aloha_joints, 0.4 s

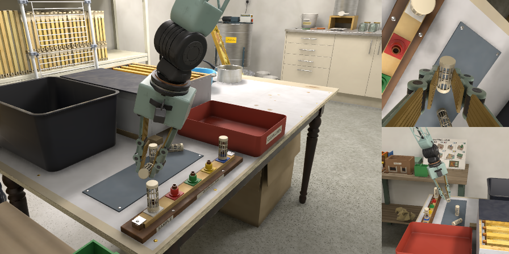R joints -38 50 103 -42 15 -37, 753 492 846, 32 3 -95, 85 42 30, 26. Torso joints 148. Camera 219 1003 1250, 56 -74 -37, -79 -61 0
[-0.667, 0.867, 1.796, -0.738, 0.270, -0.648, 0.15, 0.148]

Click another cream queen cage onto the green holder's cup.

[-0.562, 0.813, 1.975, -0.719, -0.109, -0.611, 0.10, 0.148]
